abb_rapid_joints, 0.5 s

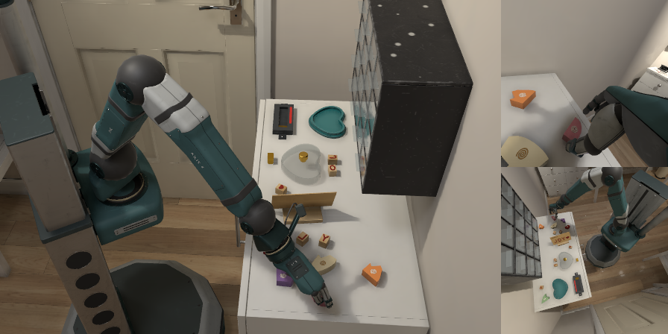R joints 62 23 113 2 33, 357 -500 844, 37 1 -93, 3 -100 0, 38, tips 15 10 125, 15 84 126, 6 44 73. Torso joints 481. Base. Camera -44 -1013 1855, 31 65 -70, 89 -45 -2
MoveAbsJ [62.3,23.0,113.2,1.9,33.4], vmax, fine, tool0;
g_MoveTo 38.5;
Set_thumb [14.9,10.2,124.7];
Set_index [14.9,83.8,125.8];
Set_middle [6.2,43.5,73.3];
Set_torso [481.4];
Set_base [0.0,0.0,0.0];

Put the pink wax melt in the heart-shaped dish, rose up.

MoveAbsJ [62.3,22.8,113.4,1.3,27.8], vmax, fine, tool0;
g_MoveTo 39.4;
Set_thumb [15.0,9.5,124.7];
Set_index [14.9,84.7,125.8];
Set_middle [6.2,43.6,73.7];
